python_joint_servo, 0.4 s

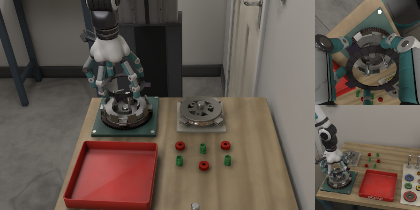R joints 5 29 125 1 26 -96, 477 -35 973, 0 0 -100, -1 100 0, 135, tips 0 -58 146, 50 -18 146, 51 68 147, -51 68 147, -50 -18 146. Torso joints 816. Base. Camera 1372 173 1562, -80 -8 -59, -7 100 -5
arm.servo_j([0.089, 0.509, 2.181, 0.009, 0.450, -1.673])
arm.gripper.move(0.135)
arm.move_thumb(0.000, -0.058, 0.146)
arm.move_index(0.050, -0.018, 0.146)
arm.move_middle(0.051, 0.068, 0.147)
arm.move_ring(-0.051, 0.068, 0.147)
arm.move_little(-0.050, -0.018, 0.146)
torso.move(0.816)
base.move(0.000, 0.000, 0.000)

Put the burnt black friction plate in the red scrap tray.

arm.servo_j([0.083, 0.533, 2.132, 0.008, 0.477, -1.658])
arm.gripper.move(0.120)
arm.move_thumb(0.000, -0.052, 0.146)
arm.move_index(0.032, -0.009, 0.142)
arm.move_middle(0.036, 0.053, 0.151)
arm.move_ring(-0.035, 0.052, 0.151)
arm.move_little(-0.032, -0.009, 0.142)
